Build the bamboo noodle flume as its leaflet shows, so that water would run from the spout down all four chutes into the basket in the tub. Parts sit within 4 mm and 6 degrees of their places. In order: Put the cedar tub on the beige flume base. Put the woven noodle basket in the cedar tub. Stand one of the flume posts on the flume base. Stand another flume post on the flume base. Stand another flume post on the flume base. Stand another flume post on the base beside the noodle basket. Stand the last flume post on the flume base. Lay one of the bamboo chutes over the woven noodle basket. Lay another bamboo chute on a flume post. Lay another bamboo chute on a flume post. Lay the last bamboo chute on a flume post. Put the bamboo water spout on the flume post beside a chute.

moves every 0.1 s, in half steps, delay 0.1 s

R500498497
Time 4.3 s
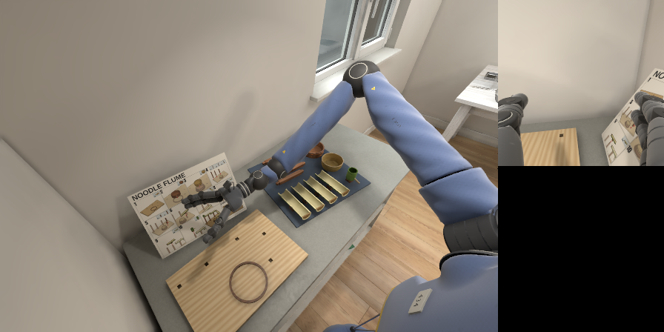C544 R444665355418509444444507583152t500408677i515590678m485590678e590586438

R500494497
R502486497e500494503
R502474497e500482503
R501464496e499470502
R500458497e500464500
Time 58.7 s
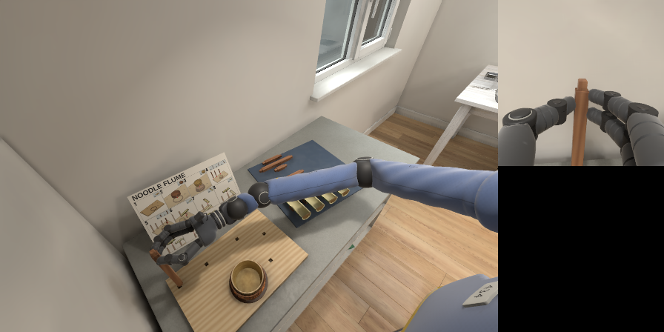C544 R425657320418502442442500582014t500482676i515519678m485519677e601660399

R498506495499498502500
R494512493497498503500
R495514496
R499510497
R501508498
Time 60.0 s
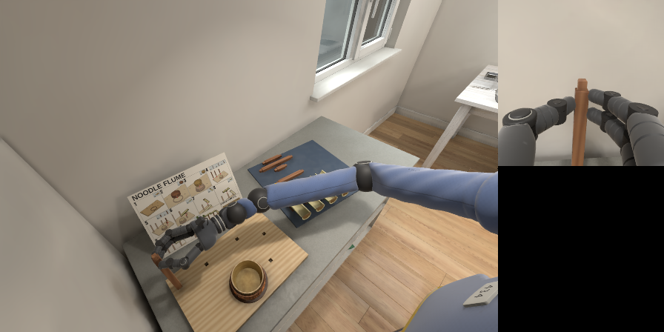C544 R424663320419500441441500581014t500482676i515519678m485519677e601663396

R500506496
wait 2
Rt500510496i500491497m500492497
Rt500503499i500497499m500497499
Rt500499500i500501500m500501500
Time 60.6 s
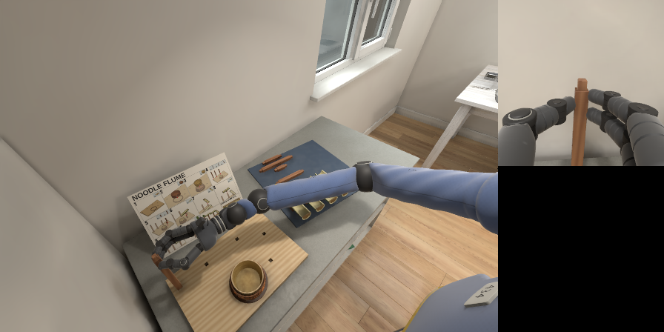C544 R424664320419500441441500581015t500481676i515519678m485519677e601663396

Rt500498500i500502500m500502500
Rt500497500i500503500m500503500
Rt500496500i500504500m500504500
Rt500488500i500512500m500512500
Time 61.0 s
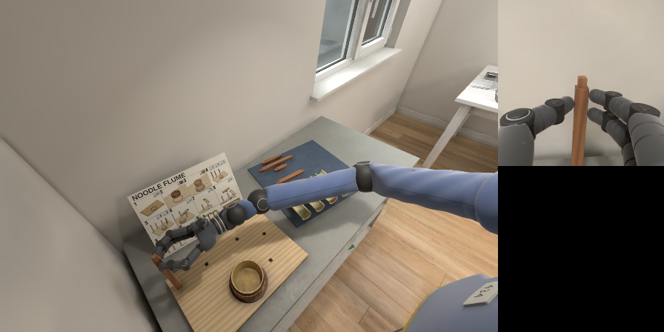C544 R424665320419500441441500581021t500478677i515521678m485521678e601664396

Rt500485500i500514500m500514500
hold
Ri500506500
hold
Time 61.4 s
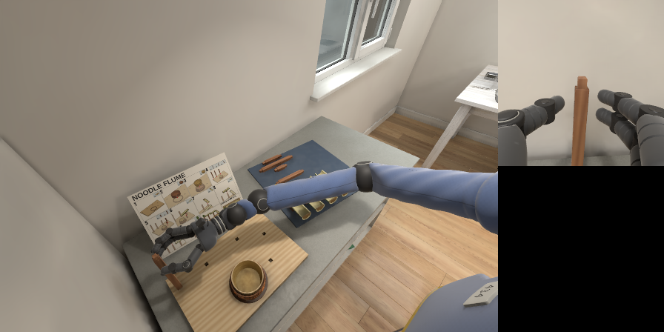C544 R424665320419500441441500581049t500463677i515535678m485535678e601664396

hold
Rm500501500
hold
R503496499
R510486506
R522476515
R537466527504500501500
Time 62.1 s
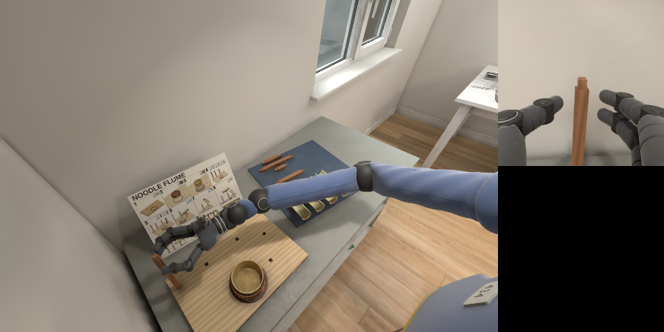C544 R425664320419500441441500581051t500462677i515536678m485536678e602663397

R545464539509500504500e546466537
R551478556524498505500e552444550
R556498573538496506500e558428556
R561508588550496509500e563416560
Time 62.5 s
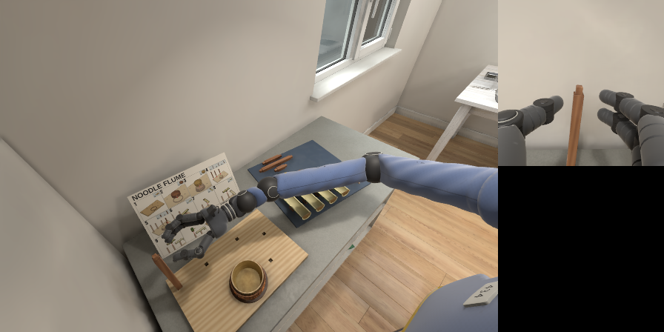C544 R436658331419505442441489580052t500462677i515536678m485536678e615652407

R565514593556492511500e563408559
R566518596558490510500e561404553
R563518599557488507500e555402547
R561518598557484507500e550410538
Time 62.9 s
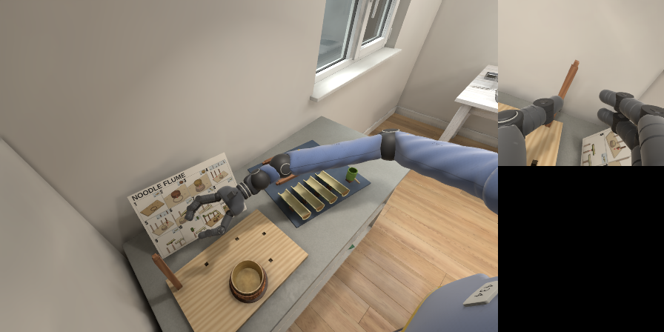C544 R450662352421522443440454566052t500462677i515536678m485536678e628633418

R562518596557482507500e545412532
R563520597557480507500e542412529
R563520597555478506500e537412525
R562520596556476504500
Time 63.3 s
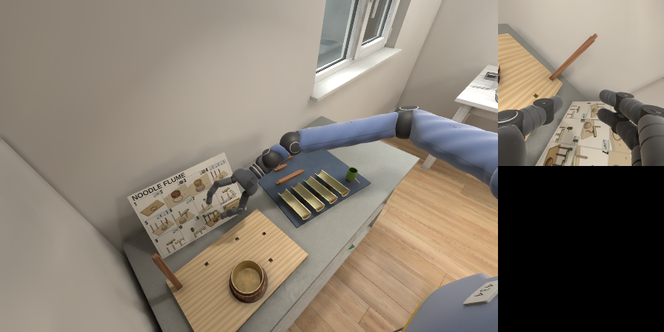C544 R462667370425538446438431538052t500462677i515536678m485537678e636619423

R562518595554472504500
R562518596554470504500
R562520596552470503500e517428511
R562520596551468500500e507428509
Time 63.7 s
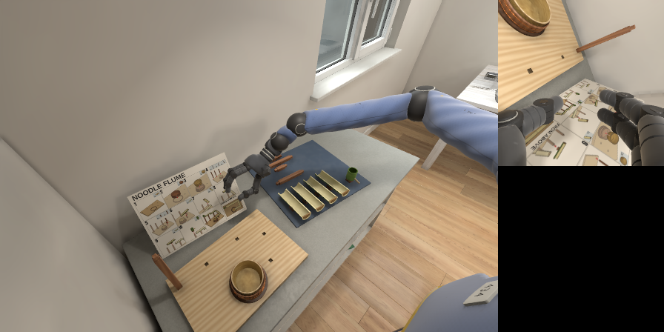C544 R476672391432555451439421496052t500462677i515536678m485537678e643604426

R562520595549464500500e502430507
R562520596549462500500e498434506
R560520596548462497500e489440506
R560518596546460496500e483440506
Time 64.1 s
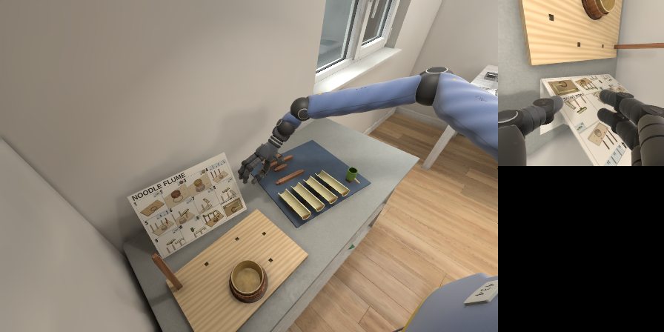C544 R490677413442570458447429454052t500462677i515536678m485537678e646589428

R560520596545458496500e479444505
R560520594543456495500e475446503
R560522594541456492500e468452500
R562520596540454492500e463450501
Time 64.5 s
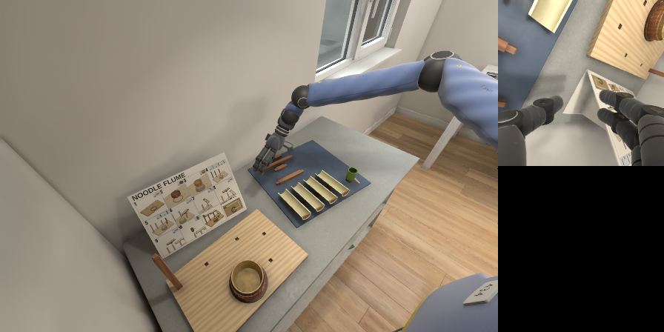C544 R503682434454582467466449421052t500462677i515536678m485537678e644578428

R562522596538452491500e460454499
R560518596536452490500e451456498
R560520594535450488500e445462498
R558520595533450487500
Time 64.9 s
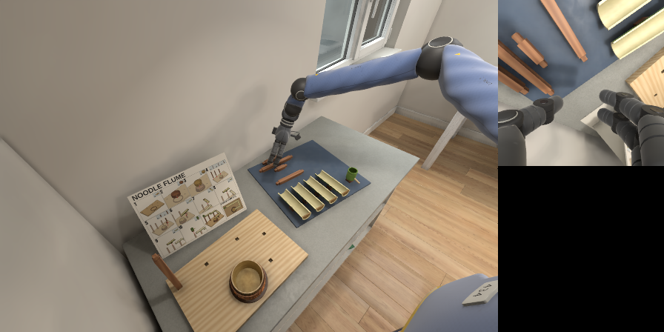C544 R518688455468592476495474404052t500462677i515536678m485537678e638568428

R560526594531450486500e447494499
R559524593527450485500e449506500
R557528586525452484500e446524501
R546534571521460484500e452530501
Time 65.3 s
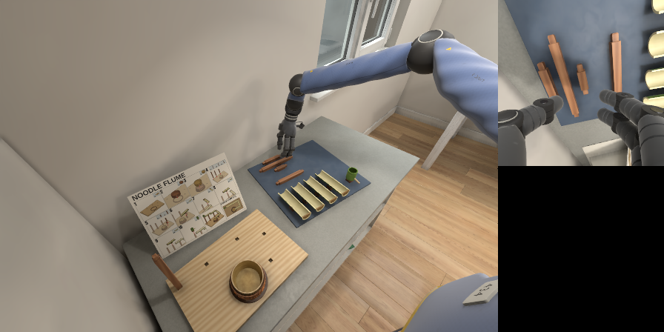C544 R531693476482598487530493405052t500462677i515536678m485537678e630564428

R534540552516470487500e459544501
R515540527509482493500e470546501
R504538506
R499522497
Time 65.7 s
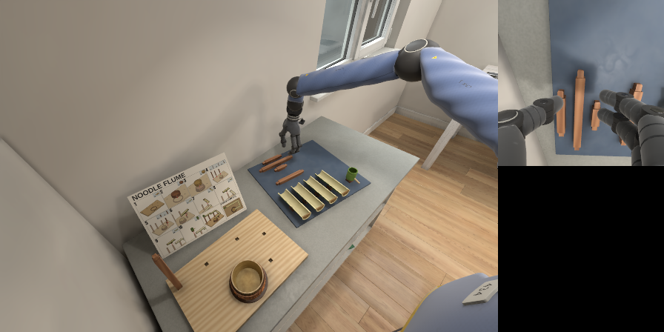C544 R539701489492600494551499414052t500462677i515536678m485537678e624570428

R500506496
hold
hold
hold
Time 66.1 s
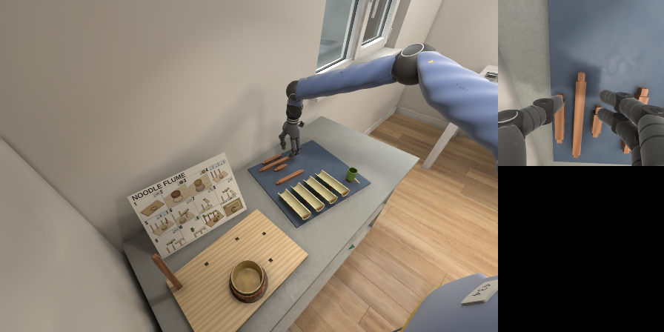C544 R539705488493600495552499414052t500462677i515536678m485537678e623572428

hold
R498514499501500498500t500505500i500495500m500496500
R498532499
R499542497t500505500m500496500
R500542496t500505500i500496500m500496500
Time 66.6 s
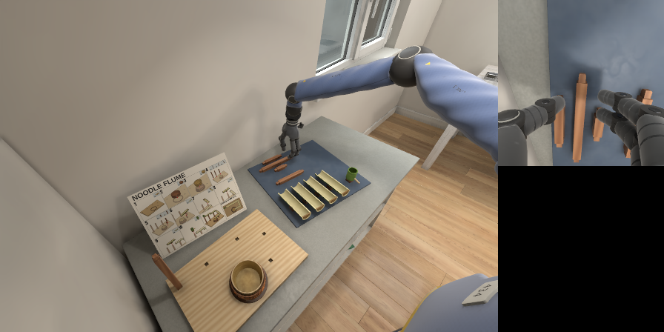C544 R539708489493600495552499414045t500466677i515533678m485534678e621574428

R499534497t500505500i500496500m500496500
R500524496t500505500i500496500m500496500
R501510496t500505500i500496500m500496500
R501500496t500505500i500496500m500496500
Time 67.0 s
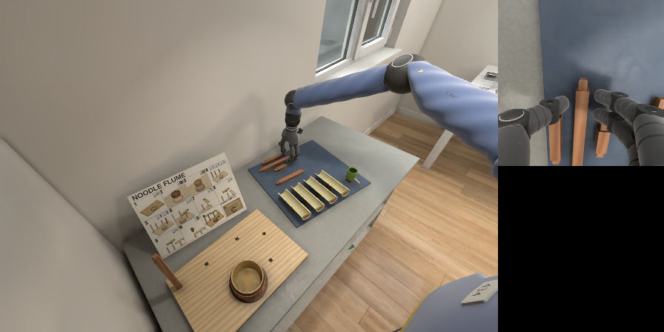C544 R539717489494600495552499414035t500472677i515528678m485529678e619579428

Rt500505500i500496500m500496500
Rt500505500i500496500m500496500
R499496497t500505500i500496500m500496500
Rt500505500i500496500m500496500
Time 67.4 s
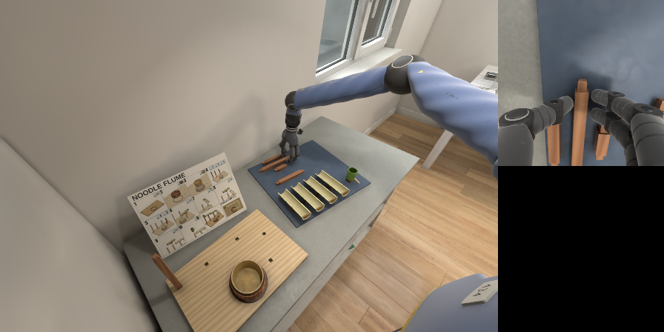C544 R539717489493600495552499414022t500479677i515523678m485524678e620580428

Rt500505500i500496500m500496500
Rt500499500i500499500m500496500
Rt500501499m500501500
Rt500507497i500495498m500497499
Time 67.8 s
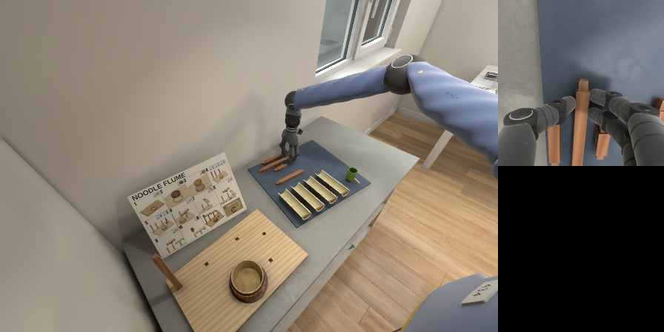C544 R539717489493600495552499414018t500480677i515521678m485521678e620580428

Rt500514495i500491497m500493497
Rt500516494i500488496m500489496
R499484497m500489496
R499470497
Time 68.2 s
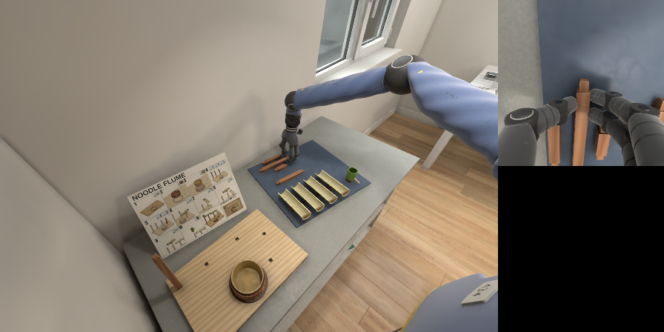C544 R539716489493600495552499414014t500484676i515521678m485521677e620579428

R501464496i500488496
R501468496
hold
R499492497
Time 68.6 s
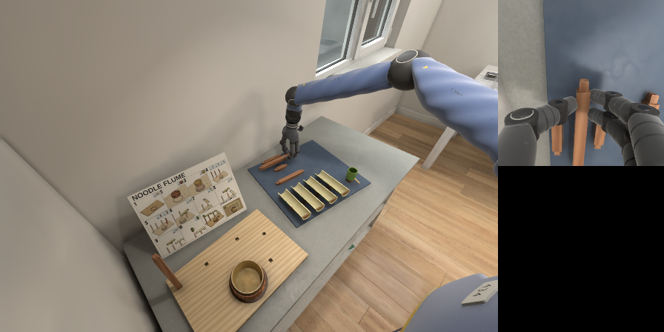C544 R539711489493600495551499414014t500484676i515521678m485521677e621576428

hold
hold
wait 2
R499494497
R499492497
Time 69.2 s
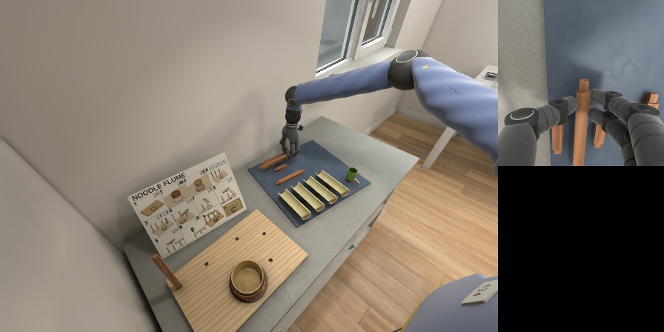C544 R539711489493600495552499414014t500484676i515521678m485521677e621576428

hold
hold
hold
R499480491500502500500
R498462484497506501500
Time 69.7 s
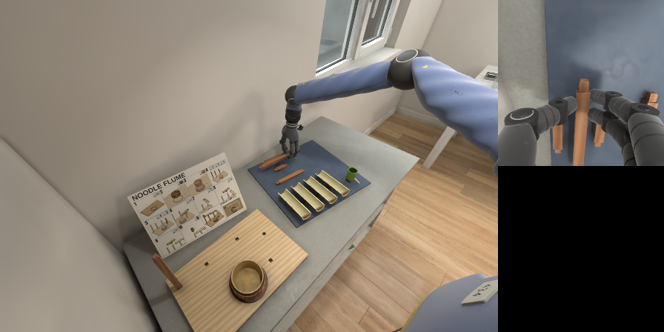C544 R539710488493600495551499414014t500484676i515521678m485521677e622575428

R494450466493518506500
R490446447488528508500e542486503
R486440426483538511500
R480432413479546511500
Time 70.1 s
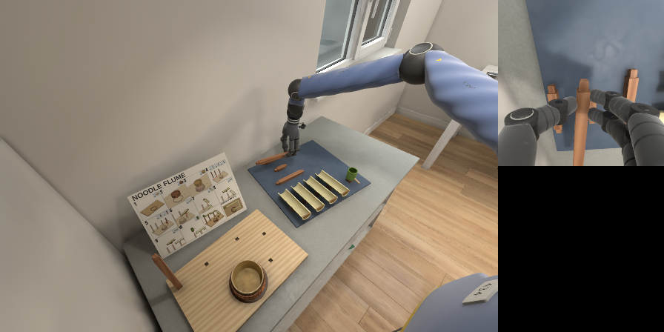C544 R537700480488599491538496407014t500484676i515521678m485521677e629572429

R479434404473550509500
R475430403470550510500
R474432400469550509500
R474434400467550509500
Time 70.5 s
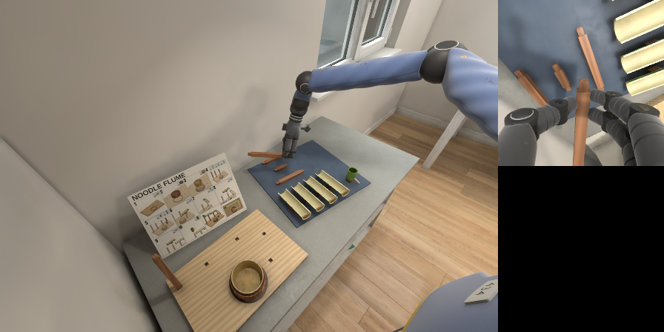C544 R531686460476595481503481402014t500484676i515521678m485521677e644572428

R470438399463548507500e550522493
R468440398462546505500e543520495
R464444398460546504500e539526494
R458446398461546502500
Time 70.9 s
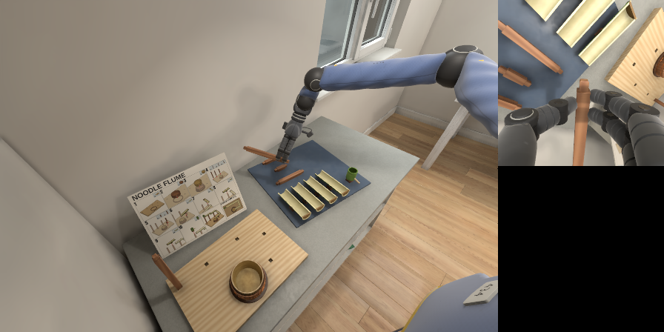C544 R525673439463588469471458414014t500484676i515521678m485521677e656575427

R456454397459544501500
R451454398457542501500
R449458399455540500500
R447462398454538497500e508544495
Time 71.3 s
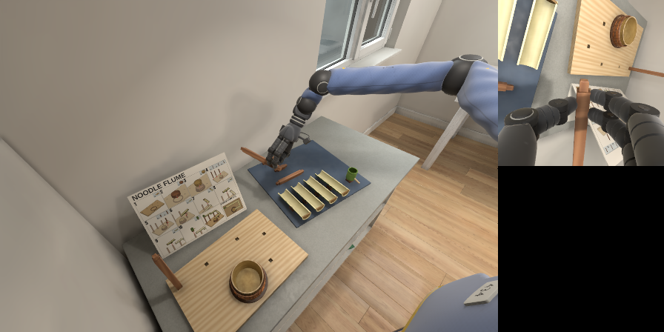C544 R515663418452577459447437443014t500484676i515521678m485521677e662582425

R443466397452538497500e503542497
R439468395452536497500
R437476397451534494500
R434478400449532493500t500513495i500487496m500488496
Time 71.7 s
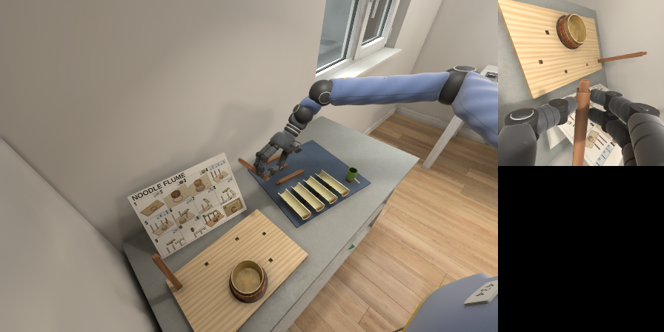C544 R502656397442565450434427483014t500484676i515521678m485521677e662590425

R431484401447530493500e474566496
R428488402447530493500e470568495
R425492405448528491500
R424498409446524490500
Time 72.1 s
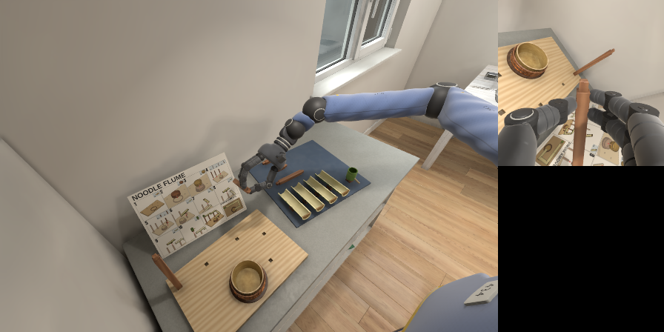C544 R487652376434549443429434525014t500483676i515520678m485520677e656602425

R418504411446522490500
R416512412444522489500e440596479
R411520414445520487500e435600473
R409528420445516487500e430606465
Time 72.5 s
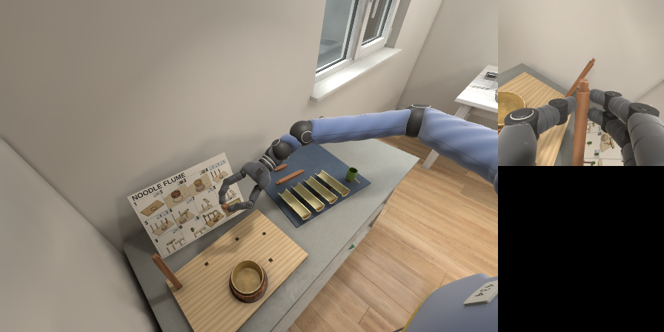C544 R468654356428530437431461561014t500483676i515520678m485520677e639625421

R412534423445514487500e428608458
R416536427449512489500
R432540437457508490500
R448544452467506492500
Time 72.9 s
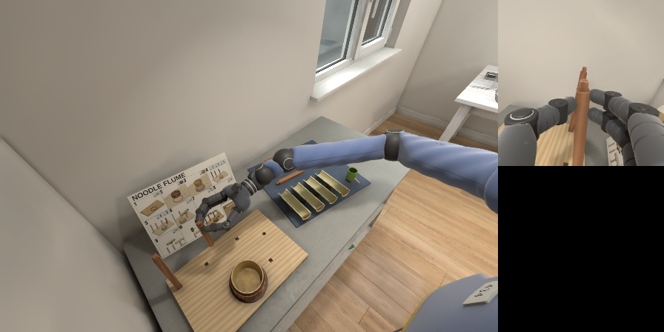C544 R452660343426515434433490573014t500483676i515520678m485520677e627641414

R471544474482504495500
R489540489
R499522497
R500510496500502500500
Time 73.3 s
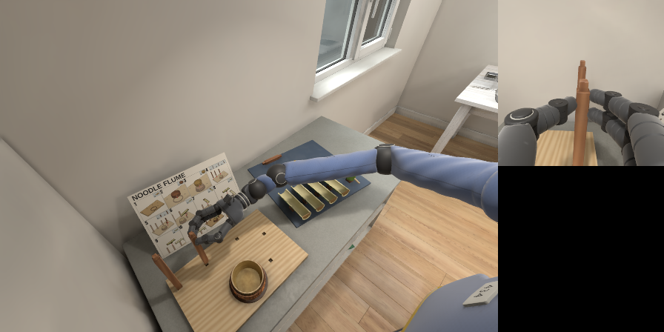C544 R447668339425509434434500575014t500483676i515520678m485520677e622653407

hold
hold
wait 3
R501500498
hold
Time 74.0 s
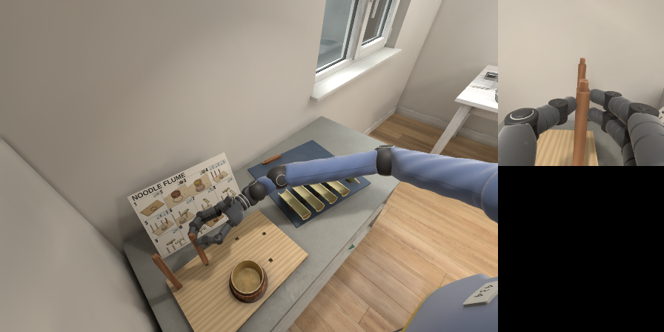C544 R446669339425509435435500576014t500483676i515520678m485520677e622654407

hold
hold
R501506498499500502500e500498500
R500514500
R500516500499500502500
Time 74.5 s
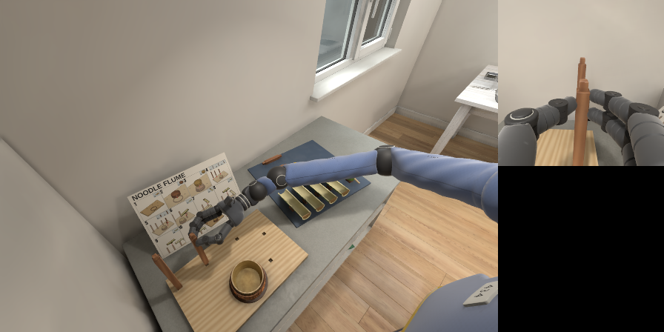C544 R447670339425509435435500576014t500483676i515520678m485520677e622653407

R501512498
R501512498
R501512498
R500514496
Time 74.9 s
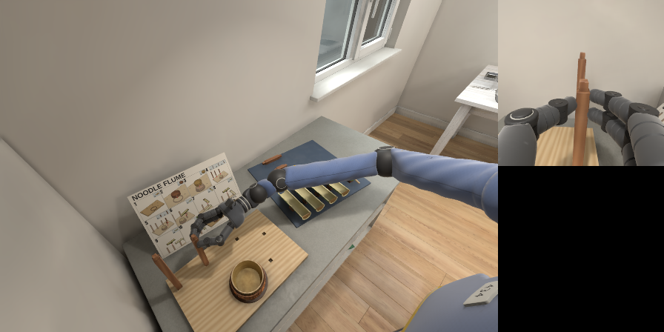C544 R447673340425508435434500576014t500483676i515520678m485520677e622655406

R499514497
R499510497
R501504498500500500500
hold
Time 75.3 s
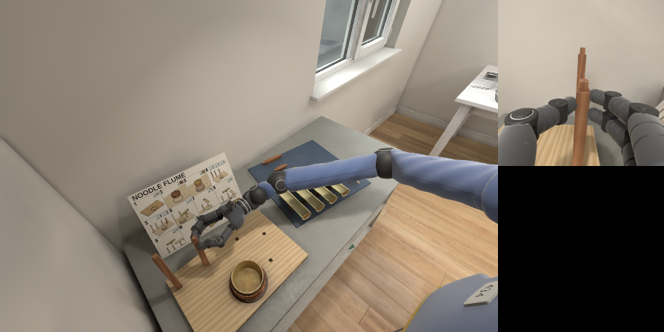C544 R447675340425508435435500576014t500483676i515520678m485520677e622656405

hold
Rt500510496i500491496m500492497
R500502496t500503499i500497499m500497499
Rt500499500i500501500m500501500
Rt500498500i500502500m500502500
Rt500497500i500503500m500503500
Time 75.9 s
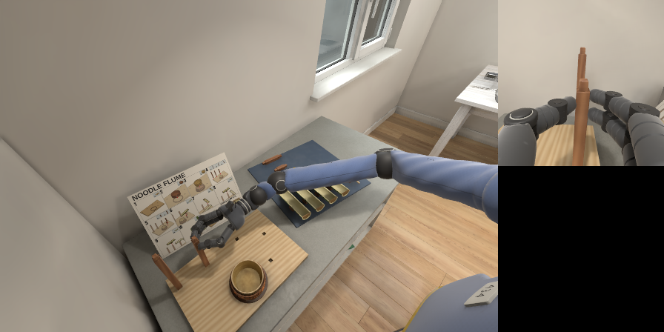C544 R447676340425508435435500576017t500481677i515521678m485522678e622656405

Rt500496500i500504500m500504500
Rt500486500i500511500m500512500
Rt500480500i500517500m500518500
Rt500484500i500513500m500513500
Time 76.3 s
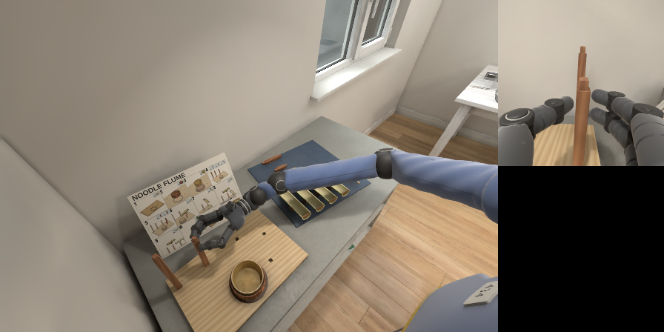C544 R447676340425508435435500576029t500475677i515527678m485527678e622656405

Rm500506500
hold
hold
hold
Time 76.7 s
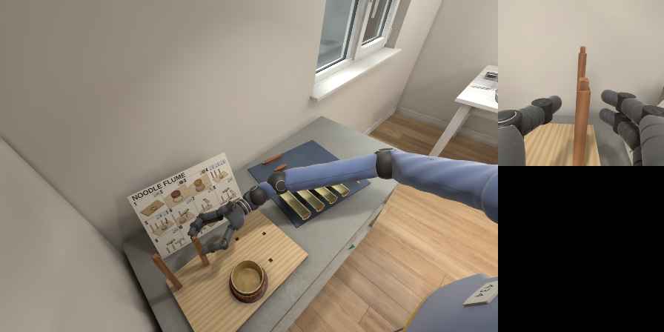C544 R447676340425508435435500576057t500459677i515539678m485539678e622656405

hold
R503496499
R510486506
R520474516
R530462527
R541460537501500496500e541462527
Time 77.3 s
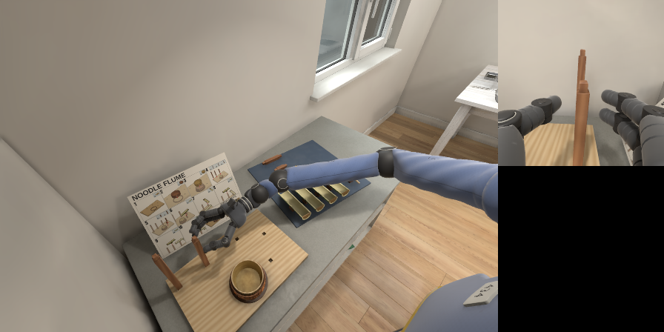C544 R449673342425508435435500576057t500459677i515539678m485539678e625655406

R557474558509500486500
R569494578517500477500
R576508591521498467500e553402546
R578518598525500462500e545394545
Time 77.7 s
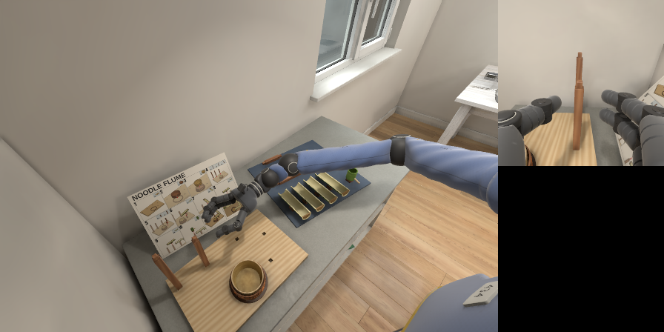C544 R461669354425518436435501576057t500459677i515540678m485539678e636643413

R580520604528500461500e536394540
R583524602528500459500e523400535
R580522604528500459500e516404530
R579524601529502458500e503412525
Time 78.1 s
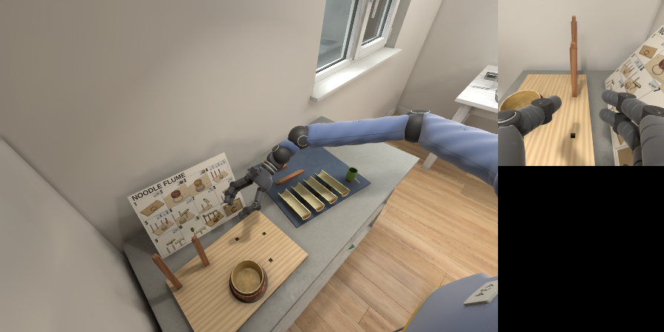C544 R478674376434548443437504577057t500459677i515540678m485539678e645622421

R579522601529502458500e498414521
R580522604531502458500
R580524604531502458500
R579524601530502460500
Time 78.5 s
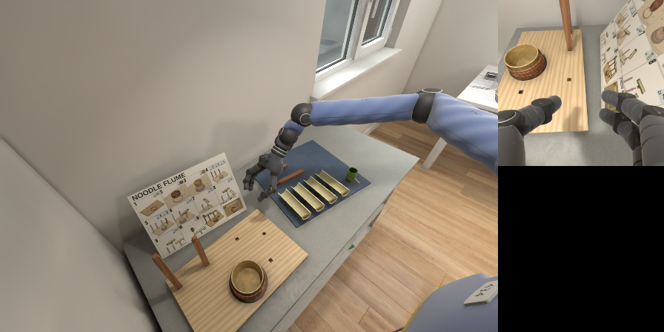C544 R496681398450575456440506580057t500459677i515540678m485539678e647606425

R579526601530504460500e470440512
R579526601531504458500e464444510
R577524600531504458500e459452508
R578526598533504459500e455462506
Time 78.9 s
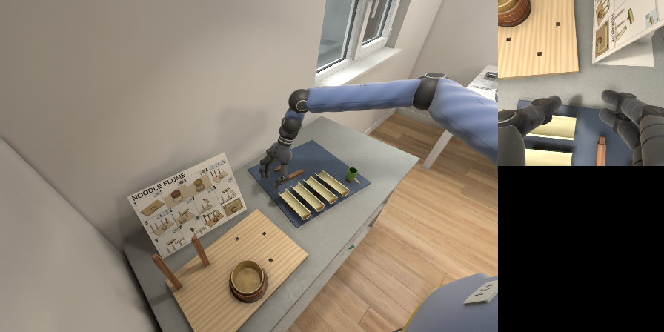C544 R514687421472593475444506583057t500459677i515540678m485539678e644594427

R575526595532504461500e455468504
R569530589529504464500e452468503
R559536576527504470500e454456502
R544542558522502476500e447450503
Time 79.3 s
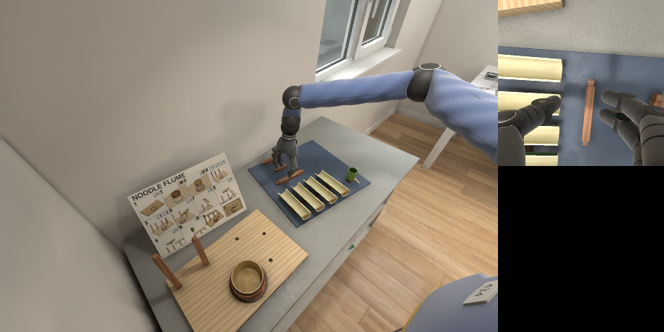C544 R530694442496600494448503585057t500459677i515540678m485539678e637587428

R526544532514500486500
R508534512507500494500e468476500
R503526499e476482501
hold
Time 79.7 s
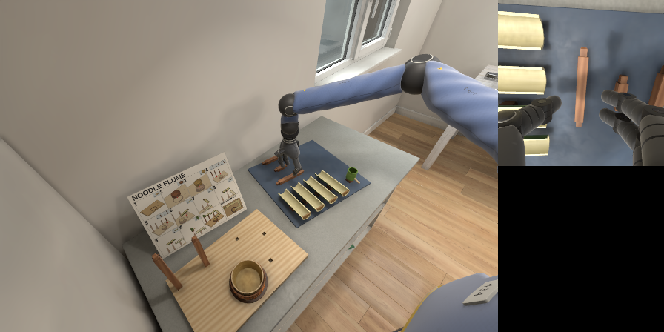C544 R537704451507600504449501586057t500459677i515540678m485539678e630579429

hold
hold
R501516498t500504500i500497500m500497500
R503534499t500505500i500495500m500496500
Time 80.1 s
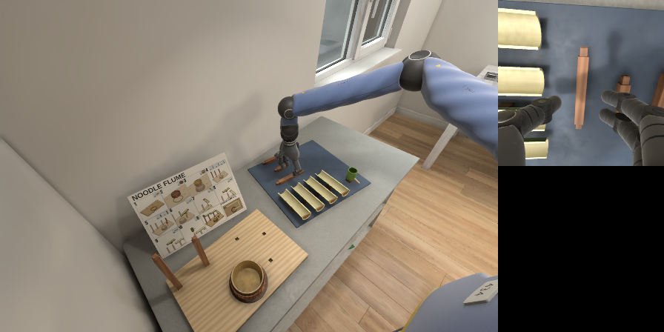C544 R537705451507600504449500586057t500459677i515540678m485539678e629578429

R503544499t500505500i500495500m500496500
R501540498t500505500i500495500m500496500
R500532496t500505500i500495500m500496500
R500524496t500505500i500495500m500496500
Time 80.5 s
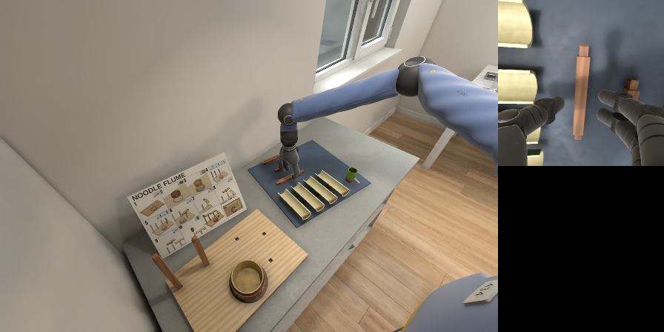C544 R537713451508600504449500586047t500465677i515534678m485535678e628583429

R501512498t500505500i500495500m500496500
R501502498t500505500i500495500m500496500
Rt500505500i500495500m500496500
Rt500505500i500495500m500496500
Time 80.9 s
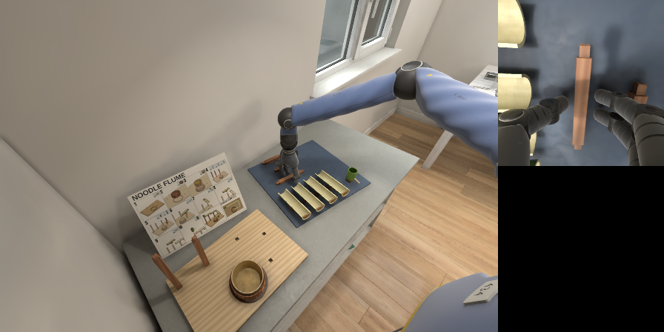C544 R537717451508600504449500586035t500471677i515528678m485530678e627585429

Rt500505500i500495500m500496500
Rt500505500i500495500m500496500
Rt500505500i500495500m500496500
Rt500505500i500495500m500496500
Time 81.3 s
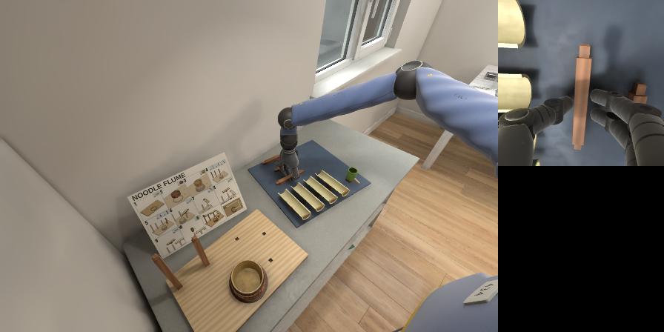C544 R537717451507600504449500586023t500478677i515522678m485525678e627585429

Rt500505500i500495500m500496500
Rt500500499i500500499m500496501
Rt500499499i500500499m500496500
Rt500502499i500498499m500501500
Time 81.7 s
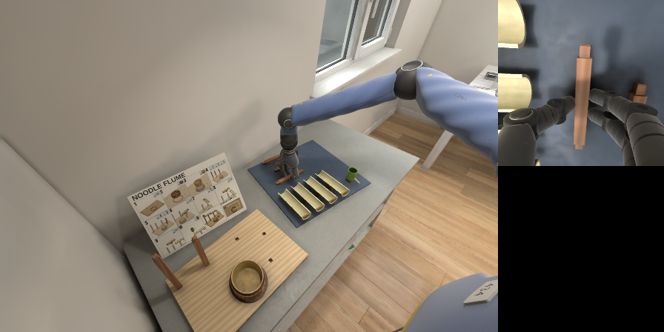C544 R537717451507600504449500586017t500480677i515520679m485521678e627585429

Rt500509498i500494499m500497499
R501494498t500514495i500490497m500493497
R501484498t500517494i500487496m500488496e500494500
R499472497t500515494e500486500
